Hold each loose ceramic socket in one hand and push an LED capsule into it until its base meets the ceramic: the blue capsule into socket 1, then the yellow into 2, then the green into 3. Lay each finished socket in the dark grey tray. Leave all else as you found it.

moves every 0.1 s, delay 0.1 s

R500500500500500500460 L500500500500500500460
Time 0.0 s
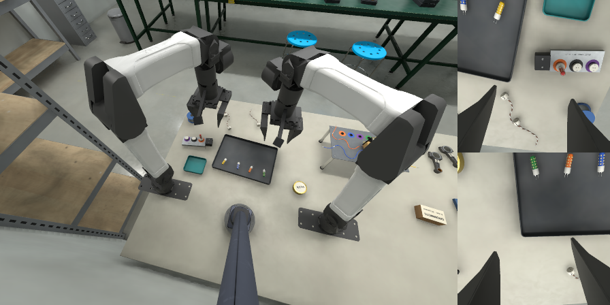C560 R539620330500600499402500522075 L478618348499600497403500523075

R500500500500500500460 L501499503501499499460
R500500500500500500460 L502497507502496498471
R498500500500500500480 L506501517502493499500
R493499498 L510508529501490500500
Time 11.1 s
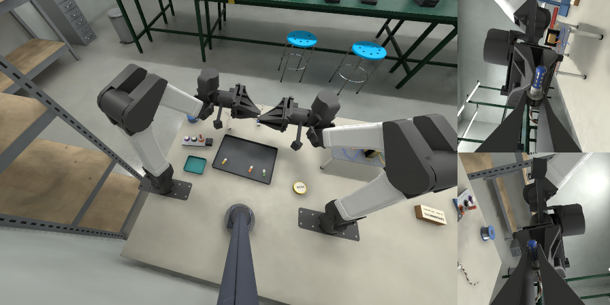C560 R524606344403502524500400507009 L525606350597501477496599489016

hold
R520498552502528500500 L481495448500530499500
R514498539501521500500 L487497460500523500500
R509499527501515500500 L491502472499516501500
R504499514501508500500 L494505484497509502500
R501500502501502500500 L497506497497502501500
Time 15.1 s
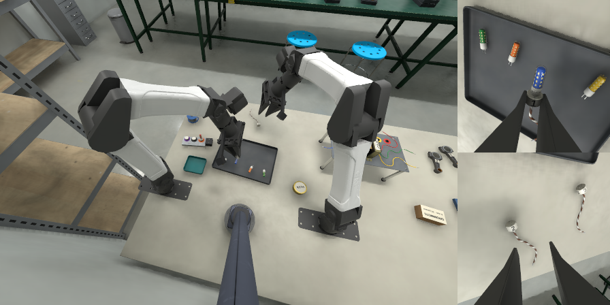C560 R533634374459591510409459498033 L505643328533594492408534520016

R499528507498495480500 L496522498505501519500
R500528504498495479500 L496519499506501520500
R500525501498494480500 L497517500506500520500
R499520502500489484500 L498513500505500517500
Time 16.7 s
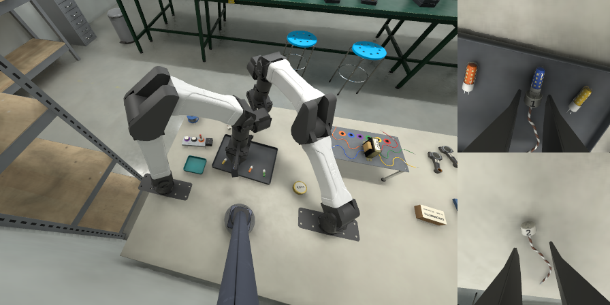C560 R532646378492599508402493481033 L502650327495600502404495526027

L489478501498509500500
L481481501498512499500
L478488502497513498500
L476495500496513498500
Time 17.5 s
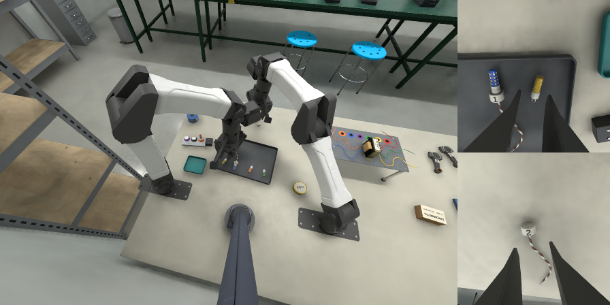C560 R532646378492599508402493481033 L491646328496600497413498549027

hold
hold
R502506498499500499500 L500501500
R503508497499501498500 L500504501
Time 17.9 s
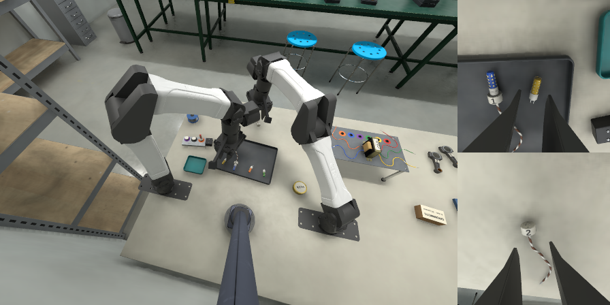C560 R533648377492599507402493481033 L491647328496600497413498549027

R502510495499503498500 L499509501499500499500
R501506499501505499500 L499512501
R499503501502505499500 L498515501499501500500
R498499504503506500500 L497516499498501501500
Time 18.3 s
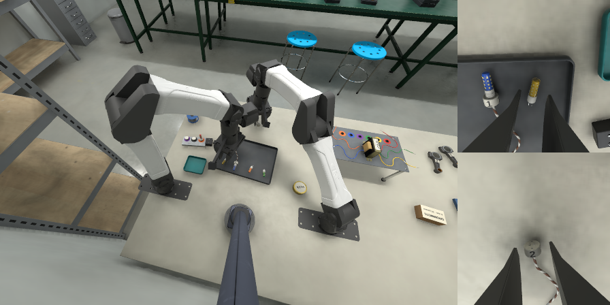C560 R533653376495600504401495486033 L491650329497600498413498549027

R498497504503505500500 L497515499
R498497503502504500500 L498511499
L499507500
L499505499
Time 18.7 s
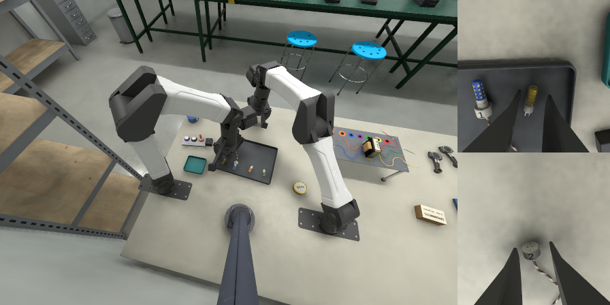C560 R533654376495600505401496490033 L490653329496600497413498550027

hold
hold
L502504497498502500500
L504504495499503500500
hold
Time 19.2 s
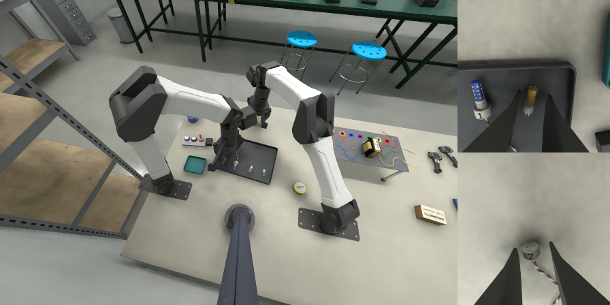C560 R533654376495600505401496490033 L490653328495600496414498550027

hold
hold
R499498501501500500478 L501502499500501500480
R499499500 L500501500500500500500
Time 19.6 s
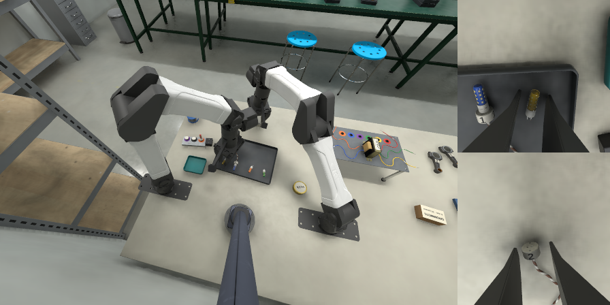C560 R533654376495600505401495490029 L490653328495600496414498551023

hold
R500499500500500500500
hold
R499499499500500500494 L500500500500500500497
R499499500
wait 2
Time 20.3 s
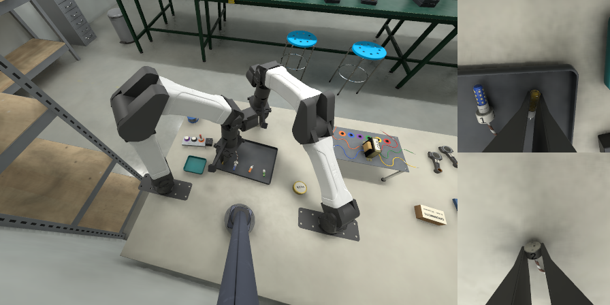C560 R533654376495600505401495490016 L490653328495600496414498551009

R499496500 L501497500
R499492500 L501493500
R499484500501501504500 L502485501499499496500
R499479499501502508500 L504477502498498492500
R499473496501503513500 L506471502496497486500
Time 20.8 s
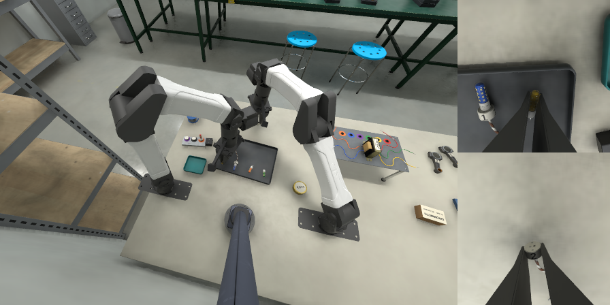C560 R533650376491599505401491491016 L490650327498600494413501550009

R500467496502504518500 L507468503494497482500
R500464496503505520500 L507468504492496481500
R499464495504505521500 L508468503492496481500
R499466492504505521500 L509468504492496480500
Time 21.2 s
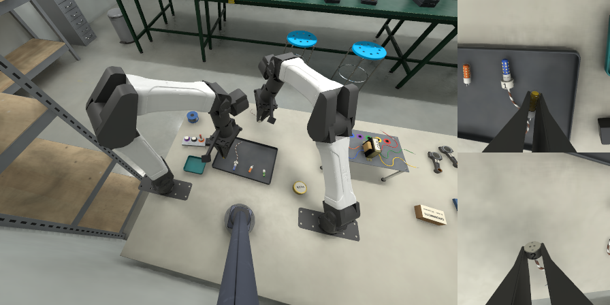C560 R533640373468595507405468496016 L493639329521597485414525544009

R499467489503505521500 L510468506493496480500
R500468489502505520500 L510468508493496480500
R501470489502505520500 L510469507493496480500
R502471488502505521500 L510469508493496480500
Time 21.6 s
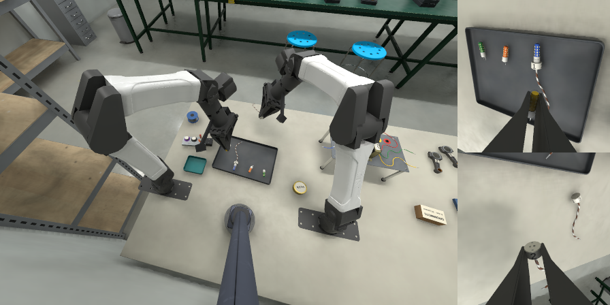C560 R533630369445583511417445501016 L496629331545586477421550534009

R503471487503505521500 L512469510493496480500
R503471487503505520500 L514469512493496480500
R502471485503505520500 L515470513494495480500
R502472484502505520500 L517473514494495480500
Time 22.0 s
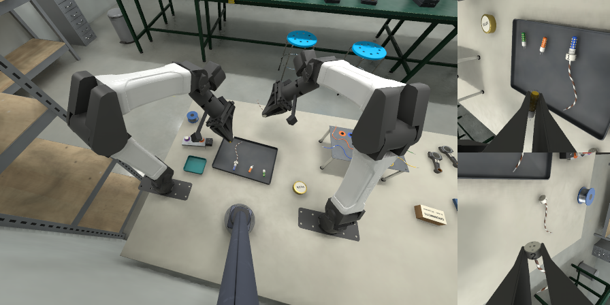C560 R534621363426566516434425504016 L501619334565570472433571522009

R503473482502505521500 L519474515494495479500
R502474482502505520500 L520476516494495480500
R501474480502504520500 L521479516493495481500
R497475480502504520500 L523484514492495481500
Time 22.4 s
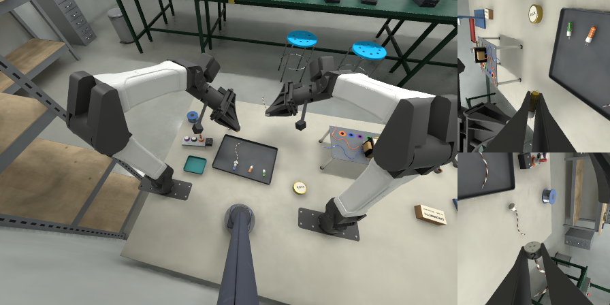C560 R534612356413544522456410506016 L508609339583549472453587513009

R494478481502503520500 L525489510491495482500
R489484485501503519500 L525494507490495483500
R486489490500503518500 L524496504491496483500
R485494495500503517500 L521499500491497483500
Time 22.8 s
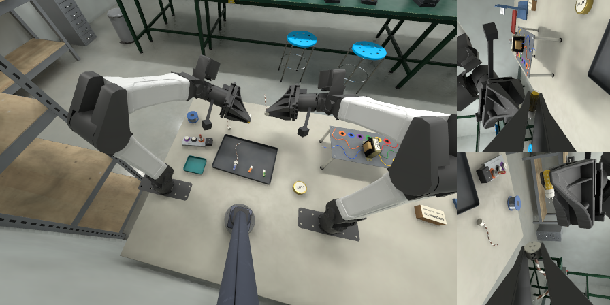C560 R530606352406519528483402508016 L519605344595522476477597499009

R485496496501502517500 L517501497491498483500
R488499497501502515500 L512503496492498486500
R492504498499502511500 L506503494494500490500
L503503495497500495500
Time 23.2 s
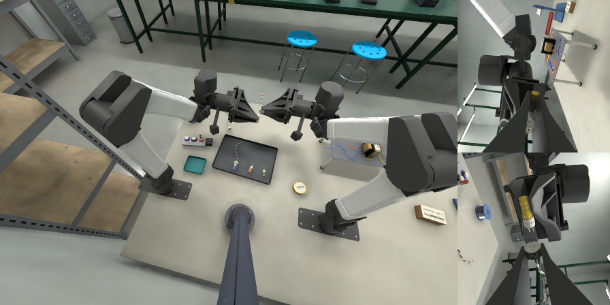C560 R526604352405502531500400506016 L523605343597503478495599490009

hold
hold
hold
R498504499 L501506499498500501500
R498504498499500500500
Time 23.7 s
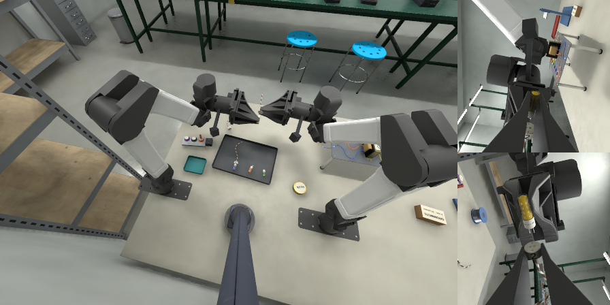C560 R526605351405501531501400506016 L523605343597501478497599490009

R498504497 L501506500
R498503496 L502505501498500501500
R497502496500500500500 L502505502
R497500496 L502503503
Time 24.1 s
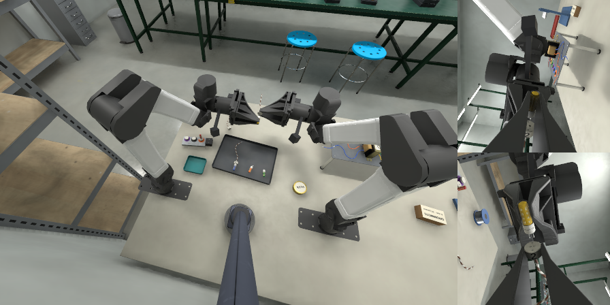C560 R525606350405501531501400508016 L523606343597502478496599488009

hold
R499499497 L502500502
hold
hold
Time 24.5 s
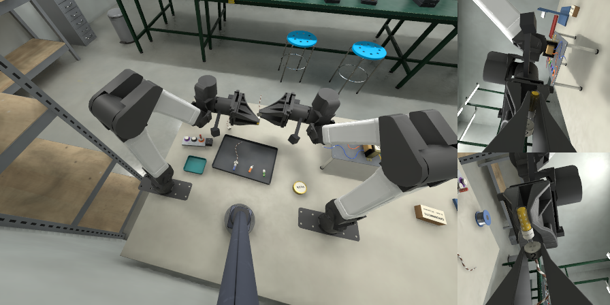C560 R525606350405501531501400508016 L524606344597502478495599488009

L502499502500500500500
hold
R499498497 L501499503500499500500
R499498496501499500500 L502499504500498500500
R499498495501498500500 L502499503500498500500
R499498495501498500500 L502500504
R499498496501498500500 L502500503500498500500
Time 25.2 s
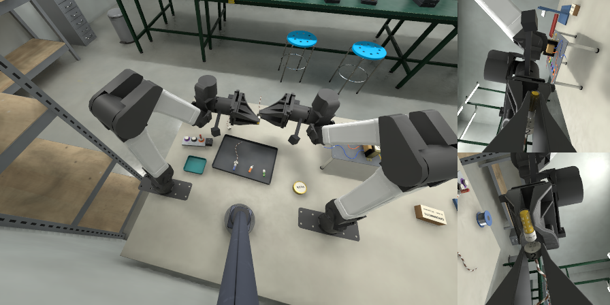C560 R525606349404501529501400508016 L524606345598502479495599488009

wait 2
R497498488501494500500 L503499512500494500500
R495498478501489500500 L505499522500488500500
R493498467500483501500 L506499533500483500500
R492498455500476501500 L506498546501476500500
R491499442500469500500 L505498560501469500500
R491500431500463500500 L504498571501463500500
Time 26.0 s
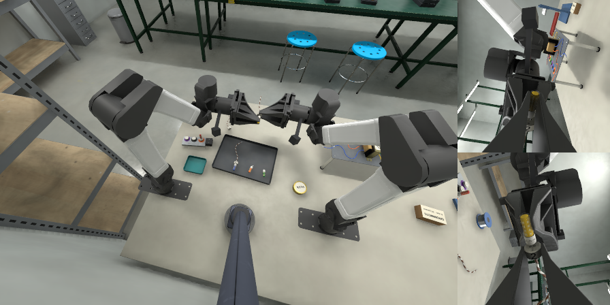C560 R525606348404501527501400508016 L524607346598503482495599487009

R492500430499463500500 L504497572502463500500
R492501432 L503497570502464500500
hold
R492501433498464501500
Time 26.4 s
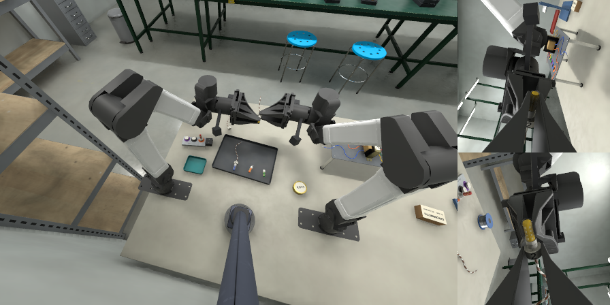C560 R525606347403501526501400507016 L524607346598503483495599487009

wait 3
R493502445499471500500 L503499557501471500500
R494502459499478500500 L503500543501478500500
R495501472499485500500 L502500529501485500500
R497500484500491500500 L501500515500492500500
R501498497500498501500 L499501502500499500500
R504497507501503501500 L498501492500504500500
R502497503501502501500 L499502496500502501500
R499497495501497501500 L500502503500498501500
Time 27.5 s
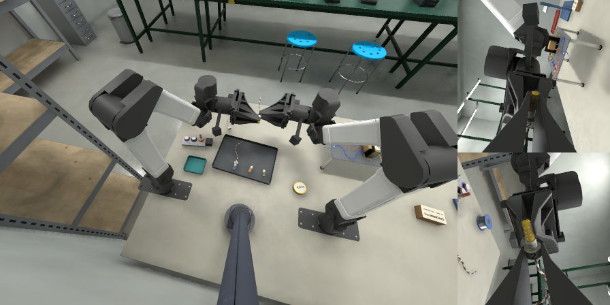C560 R525606348404501528501400508016 L524606345598502481496599488009

R499497495 L501502504
L500502503499498501500
hold
L500502503
L500502503499498501524
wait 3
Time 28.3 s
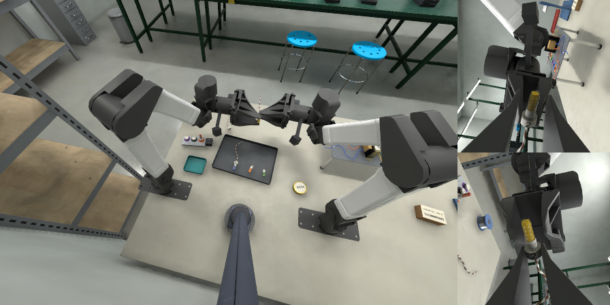C560 R525606348404501528501400508016 L524606345598502481496599488033

hold
L497501503
L493502505
L486502506499498504500
R500497496 L479503505498497508500
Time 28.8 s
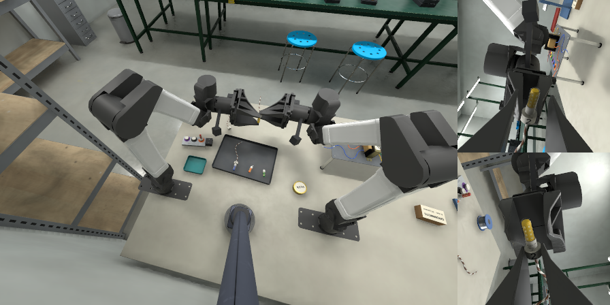C560 R525606348404501528501400508016 L522607347599504483494599487033

R502497495 L475502505498496513500
R503499493 L474501507498496516500
R500503488499499498500 L475499510498496517500
R496507484498500494500 L475498512498495517500
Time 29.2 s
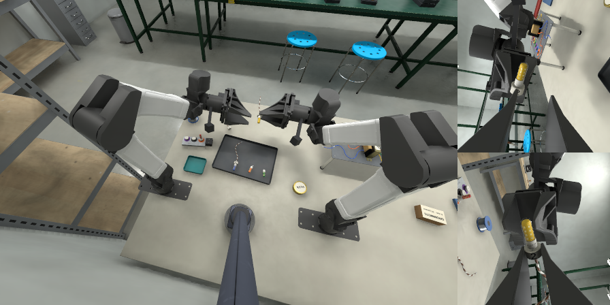C560 R525606347404501526501400508016 L514610349597522487476596482033

R489509483498500489500 L476499514499494518500
R482511484497500485500 L477501515499494518500
R479512487496500483500 L479503517499494519500
R479510491497501482500 L480506518498495519500
